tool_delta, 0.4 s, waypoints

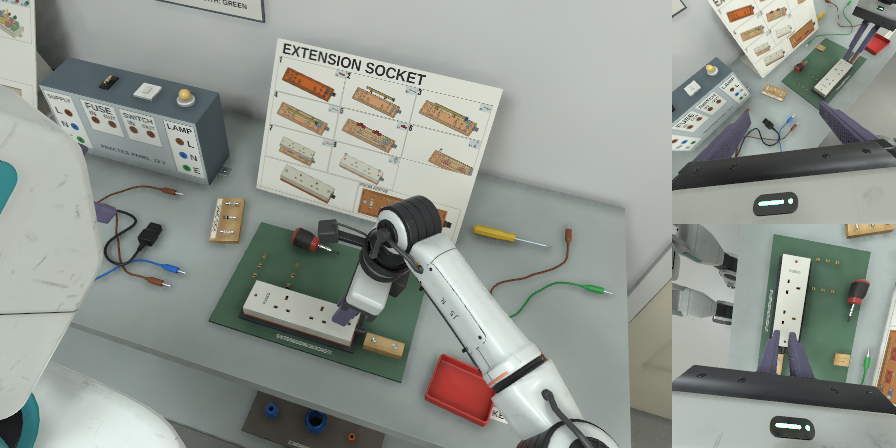R 34 740 419, -26 96 9, 31 0 95, 16. L -333 556 517, 55 76 34, 52 0 -85, 128. Camera 821, 2 78 63, 100 -3 0

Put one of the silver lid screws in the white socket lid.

R446497502500470500500 L500500500
